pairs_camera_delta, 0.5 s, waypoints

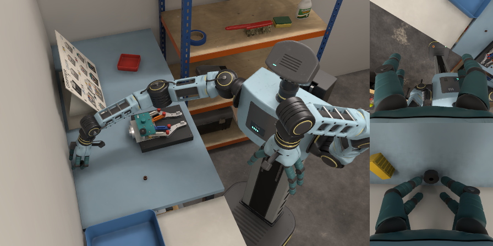R -461 168 1613, -41 71 58, 38 71 -59, 34, tips 19 -25 131, 19 26 131, -19 26 131, -19 -26 131. L 240 129 1005, -2 65 76, -74 -52 42, 112, tips 19 66 131, 19 -66 131, -19 -66 131, -19 66 131. Base. Camera 1375, 2 -65 -76

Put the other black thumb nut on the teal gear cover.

R: position x=+0 y=+3 z=+4 rotation rx=+0.0 ry=+0.0 rz=+0.1 grip=-12 thumb thumb_x=+0 thumb_y=+4 thumb_z=-1 index index_x=+0 index_y=-6 index_z=+0 middle middle_x=+0 middle_y=-8 middle_z=+0 ring ring_x=+0 ring_y=+7 ring_z=+0 | L: position x=+0 y=+0 z=+0 rotation rx=+0.1 ry=+0.0 rz=+0.0 | base forward=+0 left=+0 turn_left=+0.0
